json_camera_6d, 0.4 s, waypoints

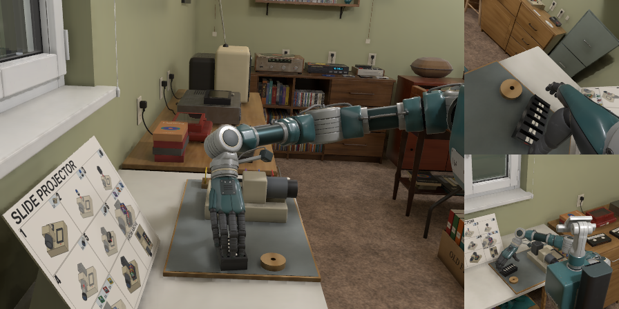R 1 190 1031, -4 95 30, 14 30 -94, 96, tips 15 -29 113, 21 122 114, 4 122 115, -13 121 113, -29 116 93. Camera 555, 4 -95 -31
{"arm": {"position": [0.001, 0.190, 1.031], "rotation": [0.989, -0.008, 0.149, 0.144, 0.305, -0.941], "gripper": 0.096, "thumb": [0.015, -0.029, 0.113], "index": [0.021, 0.122, 0.114], "middle": [0.004, 0.122, 0.115], "ring": [-0.013, 0.121, 0.113], "little": [-0.029, 0.116, 0.093]}}

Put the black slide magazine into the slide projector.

{"arm": {"position": [0.000, 0.211, 1.037], "rotation": [0.989, -0.009, 0.150, 0.145, 0.307, -0.941], "gripper": 0.096, "thumb": [0.015, -0.020, 0.119], "index": [0.021, 0.102, 0.125], "middle": [0.004, 0.103, 0.125], "ring": [-0.013, 0.102, 0.122], "little": [-0.028, 0.101, 0.104]}}
